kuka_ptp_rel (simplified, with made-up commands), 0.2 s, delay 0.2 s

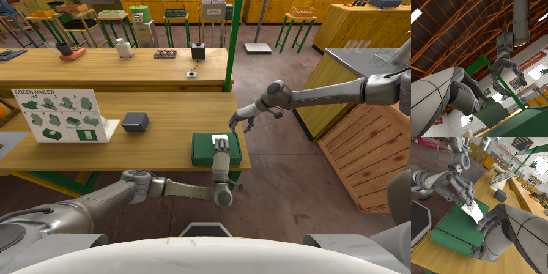R joints 83 62 -111 91 -31 38 99, 578 -174 945, -7 1 -100, 6 100 1, 39, tips 14 23 134, 25 79 136, 6 79 136, -11 79 131. L joints 36 12 -92 89 -76 -99 103, 505 -79 946, 96 0 -27, -27 0 -96, 0, tips 17 -44 134, 25 -57 136, 7 -57 135, -11 -63 131. Torso joints 771. Base. Head 0 52. Camera 131 -2 1463, 62 0 -79, 0 -100 0

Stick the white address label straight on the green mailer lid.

R: GRIP(39.2)
L: PTP_REL {A1 -0.55, A2 -0.13, A3 -0.13, A4 -0.59, A5 0.00, A6 0.13, A7 0.47}
